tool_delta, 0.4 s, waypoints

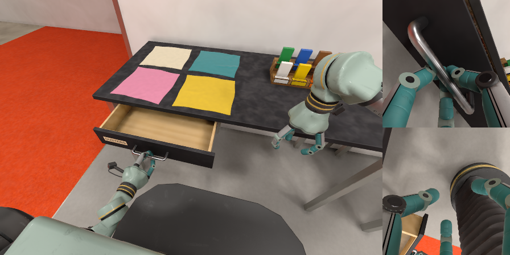R 306 420 305, 0 100 0, -25 0 -97, 56, tips 0 -19 147, 39 22 146, -38 22 147. L -173 583 360, 25 17 95, 4 -98 17, 0, tips 0 7 145, 5 -3 146, -5 -3 146. Base. Head 14 49. Camera 1299, 0 75 66, 100 0 0

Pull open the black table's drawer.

R500501499500500500501t500500500i500500500m500500500 L501492448500500500530t500478485i471517474m528517474 B500500500
